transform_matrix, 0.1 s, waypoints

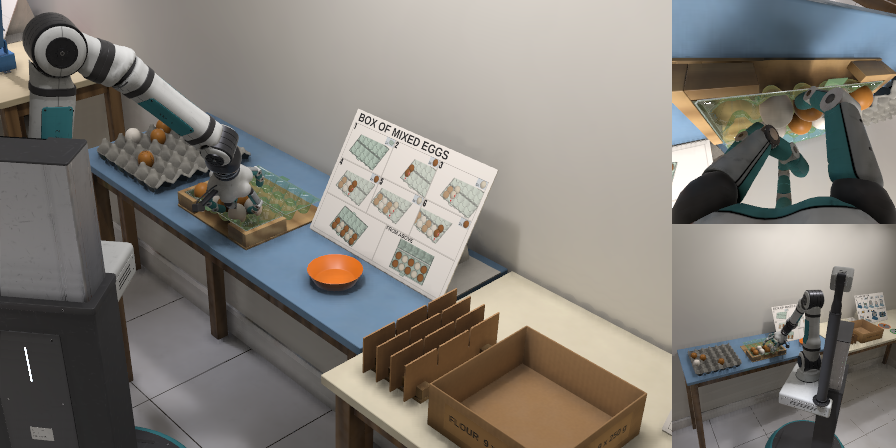R 397 -279 64, 53 2 -85, 85 3 53, 104, tips 0 28 100, 33 -11 147, 45 61 146, -45 61 146, -33 -11 147. Base. Camera -1527 -776 1137, 86 12 -50, 14 -99 0
matrix: -0.034 0.849 0.528 0.397 0.999 0.029 0.016 -0.279 -0.001 0.528 -0.849 0.064; gripper: 0.104; thumb: 0.000 0.028 0.100; index: 0.033 -0.011 0.147; middle: 0.045 0.061 0.146; ring: -0.045 0.061 0.146; little: -0.033 -0.011 0.147
base: 0.000 0.000 0.000

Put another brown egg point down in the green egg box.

matrix: -0.033 0.849 0.528 0.397 0.999 0.029 0.017 -0.279 -0.001 0.528 -0.849 0.084; gripper: 0.103; index: 0.033 -0.011 0.146; middle: 0.044 0.062 0.146; ring: -0.044 0.062 0.146
base: -0.001 0.000 0.000
